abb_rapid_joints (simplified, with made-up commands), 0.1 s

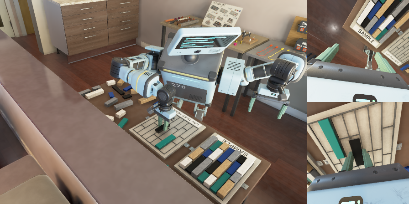R joints 140 16 -98 95 -76 85 -77, 499 -25 54, 0 0 -100, -43 -91 0, 27. L joints 18 125 38 95 125 -101 25, 453 411 260, 0 0 -100, 0 -100 0, 110. Torso joints 268. Base. Camera 1373 210 842, -77 -26 -58, -36 93 6
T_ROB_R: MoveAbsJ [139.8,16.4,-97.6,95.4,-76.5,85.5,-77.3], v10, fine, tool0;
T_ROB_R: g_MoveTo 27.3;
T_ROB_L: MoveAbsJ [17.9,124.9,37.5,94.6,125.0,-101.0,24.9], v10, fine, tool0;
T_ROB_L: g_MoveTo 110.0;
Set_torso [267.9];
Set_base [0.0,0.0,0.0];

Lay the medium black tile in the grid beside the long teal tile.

T_ROB_R: MoveAbsJ [139.3,16.3,-98.3,95.6,-77.0,84.7,-77.2], v30, fine, tool0;
T_ROB_R: g_MoveTo 19.3;
T_ROB_L: MoveAbsJ [17.7,124.8,37.4,94.9,124.8,-100.7,25.0], v30, fine, tool0;
Set_torso [270.2];
Set_base [0.1,0.0,0.0];
